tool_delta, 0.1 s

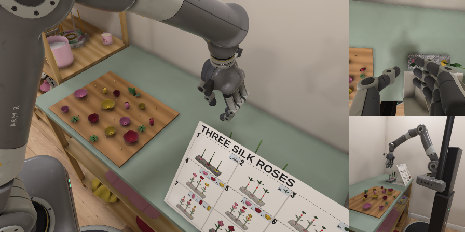R 161 528 532, 16 98 11, 77 -5 -63, 33, tips 0 -29 176, 30 27 178, 0 27 178, -30 27 177. Camera 764, 2 74 67, 100 -3 0

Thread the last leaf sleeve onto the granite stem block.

R499450508500500500501t500500500i500500500m500500500r500500500
